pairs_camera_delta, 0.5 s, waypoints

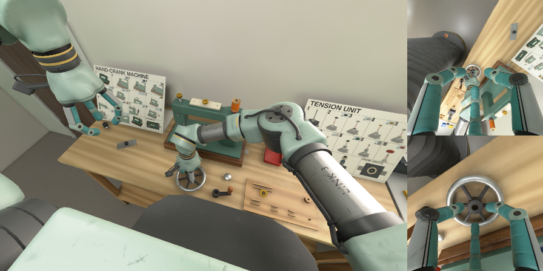R -59 159 694, 0 63 77, -26 -75 61, 47, tips 0 -31 146, 27 16 146, -27 16 146. L -257 -35 410, -1 64 77, -70 -56 45, 40, tips 0 28 146, 24 -14 147, -24 -14 146. Base. Head 16 51. Camera 695, 0 -63 -78

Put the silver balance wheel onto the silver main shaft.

R: position x=+0 y=+20 z=+26 rotation rx=+0.0 ry=+0.0 rz=+0.0 grip=+1 thumb thumb_x=+0 thumb_y=+0 thumb_z=+0 index index_x=+0 index_y=+0 index_z=+0 middle middle_x=+0 middle_y=+0 middle_z=+0 | L: position x=+0 y=+0 z=+0 grip=+1 thumb thumb_x=+0 thumb_y=-1 thumb_z=+0 index index_x=+0 index_y=+0 index_z=+0 middle middle_x=+1 middle_y=+0 middle_z=+0 | base forward=+0 left=+0 turn_left=+0.0
